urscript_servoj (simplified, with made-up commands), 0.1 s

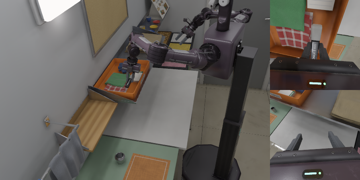R joints 99 101 -89 138 -49 10 88, 431 -233 488, 53 52 -67, 71 -70 1, 79. L joints 125 50 -124 98 -83 8 59, 519 336 446, 12 18 -98, -95 -28 -17, 23. Torso joints 944. Base. Camera -275 1375 1324, 48 -65 -59, -84 -54 -8
right: servoj([1.7223, 1.7710, -1.5521, 2.4052, -0.8624, 0.1820, 1.5284])
right: rq_move(71)
left: servoj([2.1872, 0.8787, -2.1632, 1.7131, -1.4536, 0.1424, 1.0356])
left: rq_move(201)
set_torso([0.944])
set_base([0.000, 0.000, 0.0000])

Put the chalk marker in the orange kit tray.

left: servoj([2.2046, 0.8520, -2.2099, 1.7014, -1.4418, 0.1958, 1.0307])
left: rq_move(206)
set_base([0.000, 0.000, 0.0001])
